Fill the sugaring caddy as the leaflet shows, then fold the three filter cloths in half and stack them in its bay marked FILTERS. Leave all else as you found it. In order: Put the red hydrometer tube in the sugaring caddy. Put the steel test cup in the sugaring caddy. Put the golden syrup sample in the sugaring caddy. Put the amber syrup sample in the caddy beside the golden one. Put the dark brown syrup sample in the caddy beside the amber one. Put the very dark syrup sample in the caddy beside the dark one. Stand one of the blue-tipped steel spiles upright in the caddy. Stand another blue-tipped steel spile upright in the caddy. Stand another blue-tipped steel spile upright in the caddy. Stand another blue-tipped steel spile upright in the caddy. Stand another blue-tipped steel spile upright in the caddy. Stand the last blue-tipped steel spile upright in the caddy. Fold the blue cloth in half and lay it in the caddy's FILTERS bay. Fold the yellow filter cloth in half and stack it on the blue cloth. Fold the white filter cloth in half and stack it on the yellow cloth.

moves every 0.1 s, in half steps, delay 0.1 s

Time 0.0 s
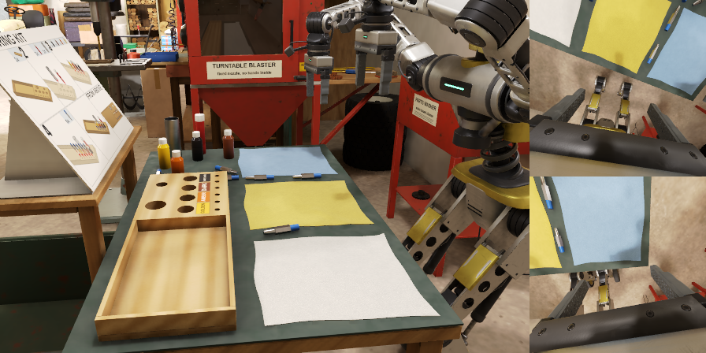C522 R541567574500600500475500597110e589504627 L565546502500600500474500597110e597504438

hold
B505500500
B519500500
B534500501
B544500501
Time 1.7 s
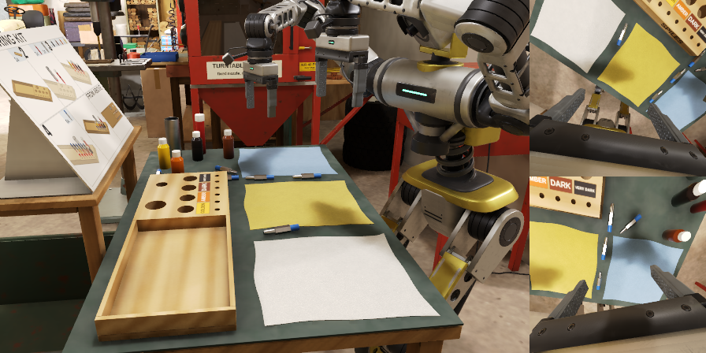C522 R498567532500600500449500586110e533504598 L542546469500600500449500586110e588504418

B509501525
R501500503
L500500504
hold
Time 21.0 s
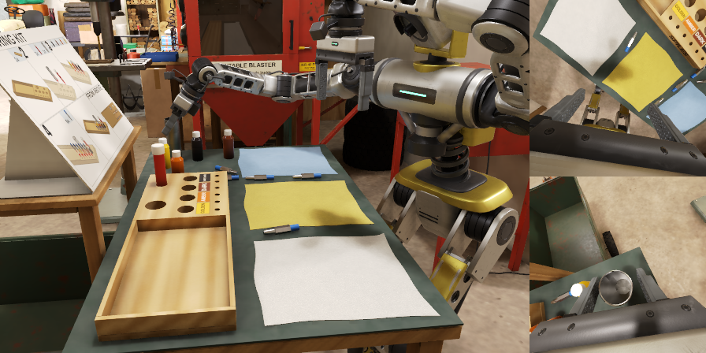C522 R427589568443582503505500600064e518564602 L542546463500600500444500583110e593504413

hold
hold
R500500500500500500460
R500500500500500500460
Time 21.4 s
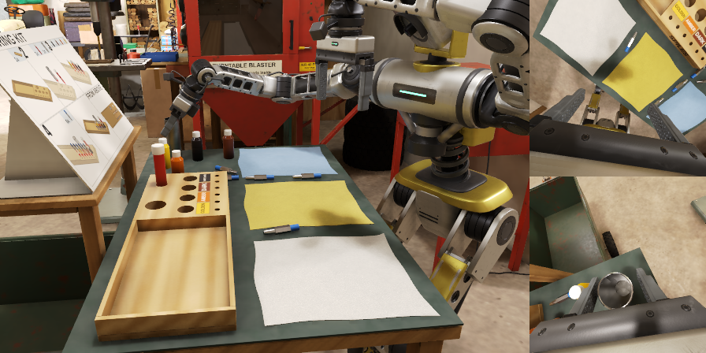C522 R426589568443582503506500600064e517564601 L542546463500600500444500583110e593504413

R500500500500500500460
R500500500500500500490
R500500500500500500490
R500500500500500500490
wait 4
R500496500
R500490500
R500478500
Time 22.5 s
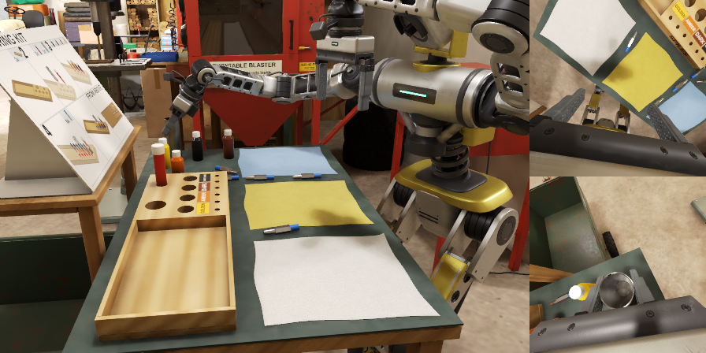C522 R426589568443582503506500600043e517564601 L542546463500600500444500583110e593504413

R500468500
R500456500
R501448498
R500440500
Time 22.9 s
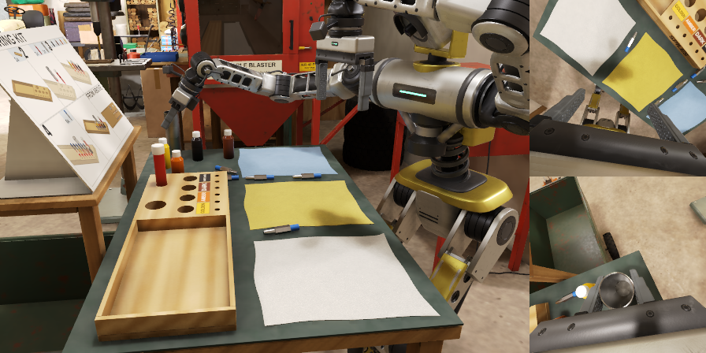C522 R426583568443582503505500600043e516563600 L542546463500600500444500583110e593504413

R500438500
R503438495
R504444486500498500500
R509452475500496500500
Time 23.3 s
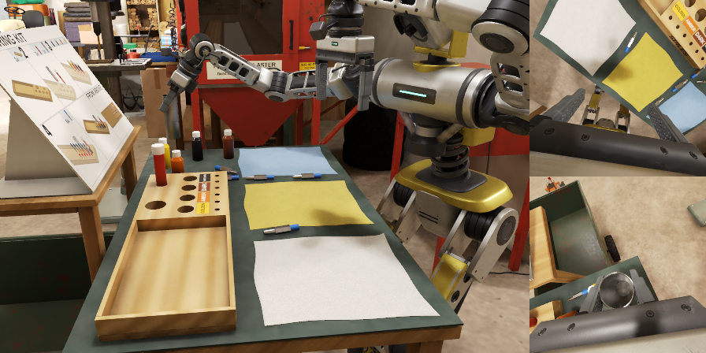C522 R426572568443582503505500600043e512560597 L542546463500600500444500583110e593504413

R512462462500496500500
R517472447500494500500
R521482436500492500500e485496479
R525492426500490500500e487498480
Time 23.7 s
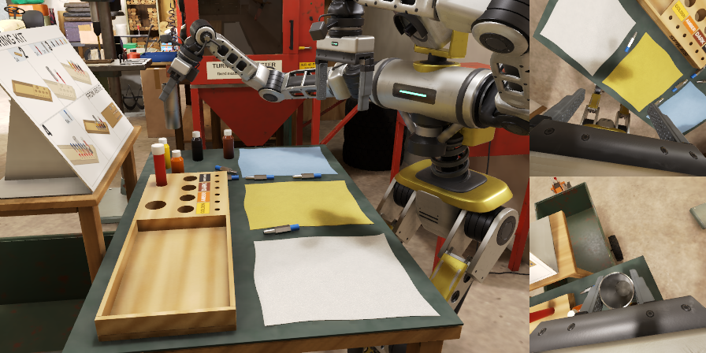C522 R429562559443582501502500600043e508559591 L542546463500600500444500583110e593504413

R527498418500490500500e487496480
R528500414500488500500e484496473
R528500414500488500500
R528500414498490499500
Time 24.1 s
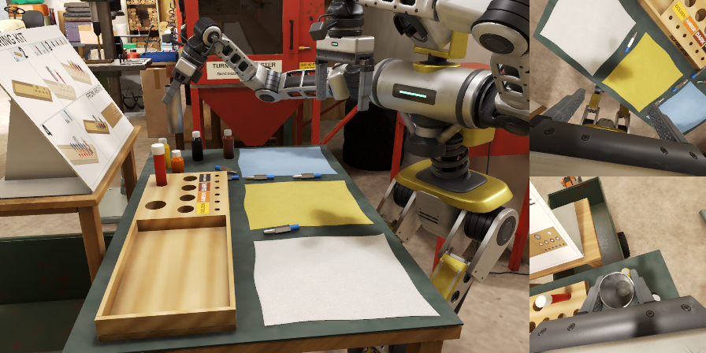C522 R435561543443582497494499600043e505559587 L542546463500600500444500583110e593504413

R530500415498490499500e483498466
R530498415500488500500e483490466
R530498415500488500500e483484463
R528500414500490500500e483488456
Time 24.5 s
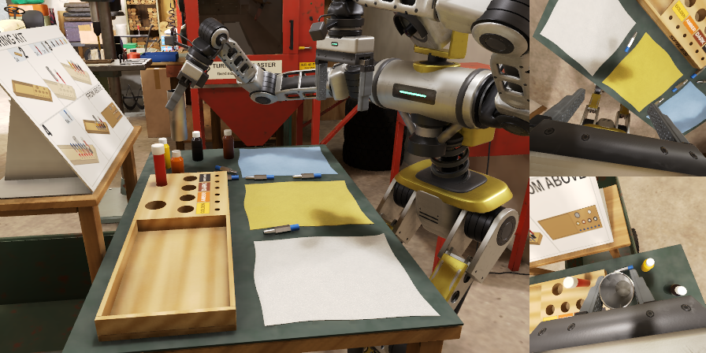C522 R441561524443582493487500599043e501558579 L542546463500600500444500583110e593504413

R527500415500490500500
R530500415500488500500e485486453
R527500415498488499500
R523500418497490501500
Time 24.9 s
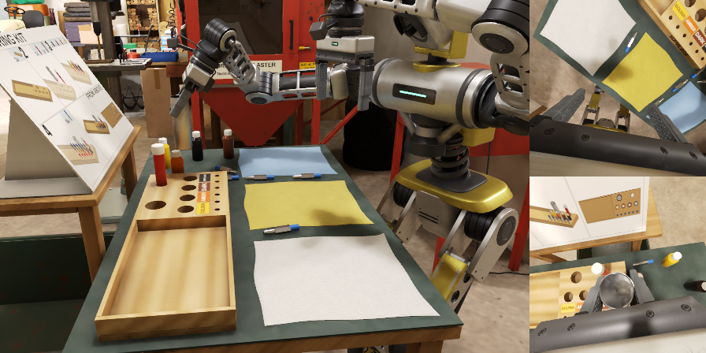C522 R447561506444582488479499598043e498556569 L542546463500600500444500583110e593504413

R516502421500490500500
R506504426500490500500
R497506430500490500500
R486510435499490502500
